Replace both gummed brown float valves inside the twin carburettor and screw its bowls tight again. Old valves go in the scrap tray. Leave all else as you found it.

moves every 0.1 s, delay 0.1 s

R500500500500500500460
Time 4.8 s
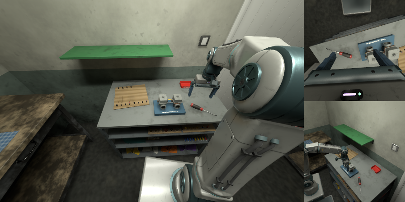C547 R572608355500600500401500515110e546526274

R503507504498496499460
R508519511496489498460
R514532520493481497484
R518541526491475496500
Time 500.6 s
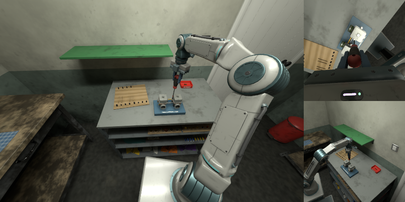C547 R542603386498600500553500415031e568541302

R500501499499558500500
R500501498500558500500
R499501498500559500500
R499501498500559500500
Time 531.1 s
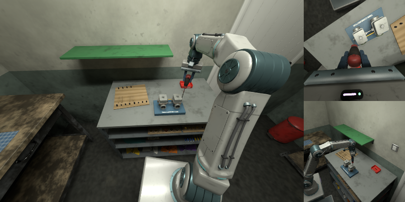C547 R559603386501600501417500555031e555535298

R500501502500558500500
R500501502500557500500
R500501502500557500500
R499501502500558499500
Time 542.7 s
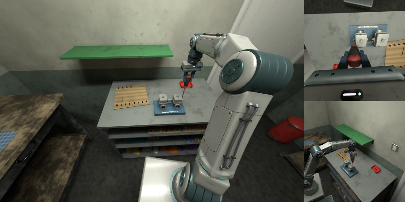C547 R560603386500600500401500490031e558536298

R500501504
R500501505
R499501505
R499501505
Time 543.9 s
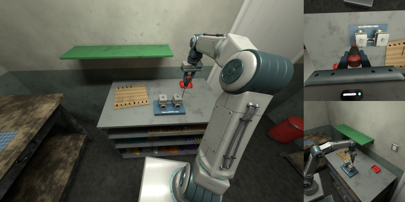C547 R560603386500600501400500490031e557535297

R499501501500544500500e496500502
R499501501500555500500
R499501500501557500500
R500501502500558500500
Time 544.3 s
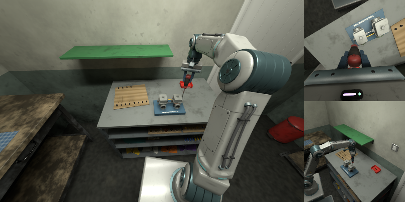C547 R559603386501600501414500551031e555535298

R500501502500557500500
R500501502500557500500
R499501500501557499500
R499501502500557499500
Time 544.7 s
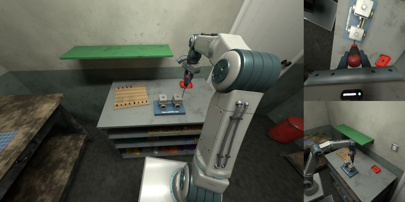C547 R559603387501600500471501596031e552535299

R501501502500557500500
R501501502500557500500
R501501500501557500500
R500501500501557499500
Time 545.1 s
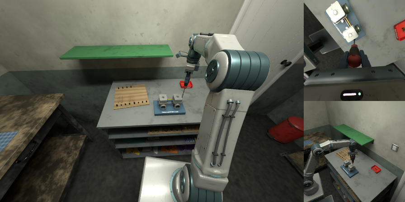C547 R559603387501600498552501586031e548536301

R501501501500553500500
R501501501500534500500
hold
hold
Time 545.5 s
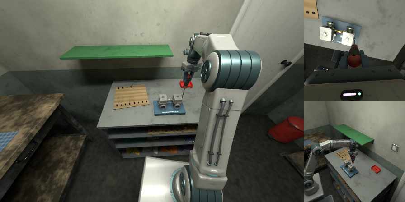C547 R560603387500600498594500533031e546536302

hold
R500501501500497500500
R500500501500493500500e504500499
R500496501500493500500
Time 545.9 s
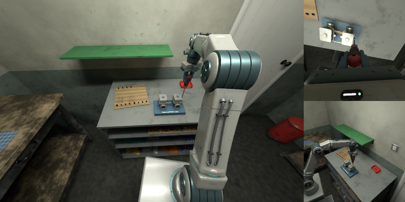C547 R560603387501600498593500536031e546536302

R500493501
R499492500
R501493499
R505491498499498498500
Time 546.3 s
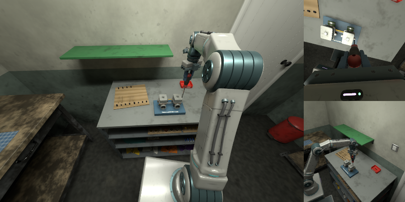C547 R560600387501600498592500539031e547536301

R512490498496496496500
R526503495491491492500
R542521494486486489500
R549531492484483487500
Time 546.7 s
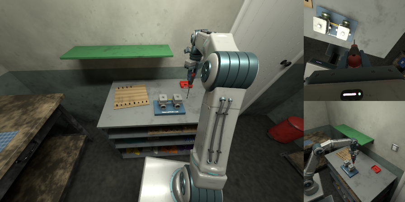C547 R570602385512598487586496550031e548539306

R550532492484483486500
R549531491484483485500
R549532494483483485500
R548533494483482485500
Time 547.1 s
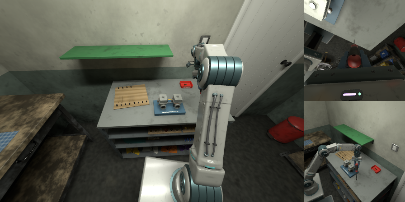C547 R591616382537588470570495571031e550546316

R544535494484483485500e504517518
R536539495488487489500
R525544497492491493500
R514539498
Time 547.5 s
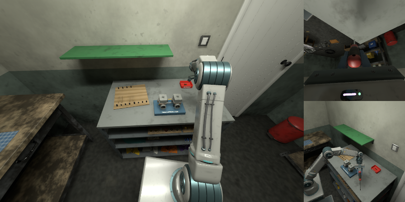C547 R606630380555575464555500583031e551552321

R503531500
R494522504503500504500
R486521508506500508500
R481526512509500514500
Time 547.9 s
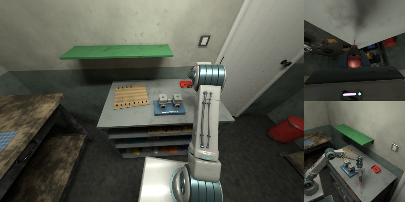C547 R606642381556575465553500585031e552557326

R476537516511500519500
R481539513512500520500
R484540510511500518500
R489533506510500515500
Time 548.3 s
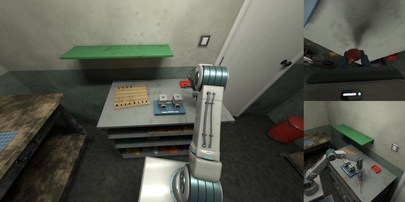C547 R598658386536590477553500585032e557559327

R493525503508500512500
R495520503506500510500
R496519503505500509500e517503499
R497519503505500509500e518503498
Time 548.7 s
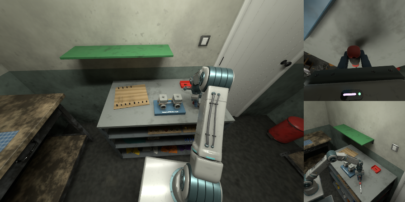C547 R595667387525595484553500585032e562560327

R496517502505500508523e515503497
R498512501504500506500
hold
R500499500
